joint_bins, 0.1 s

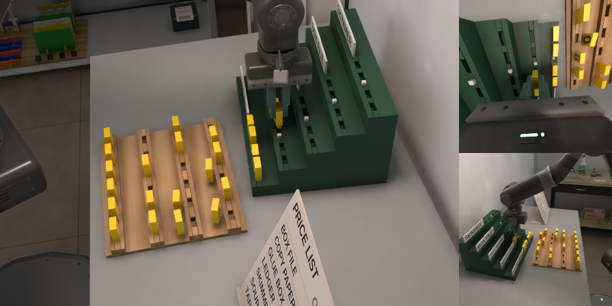R joints 26 53 66 0 61 93, 575 -328 114, 0 0 -100, -87 50 0, 11. Torso joints 527. Base. Camera 49 -1020 901, 36 60 -72, 82 -57 -6

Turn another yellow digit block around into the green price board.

128 128 128 128 128 128 0 128 128 128 128
